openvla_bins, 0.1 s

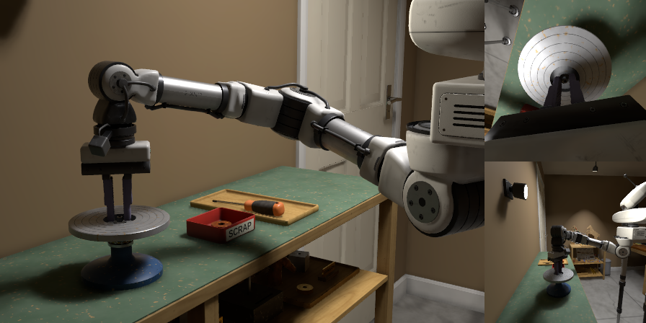R -210 88 1007, 0 98 21, -99 3 -14, 16. Base. Camera 405, -1 -98 -21

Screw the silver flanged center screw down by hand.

128 128 128 128 87 119 38 128 128 128
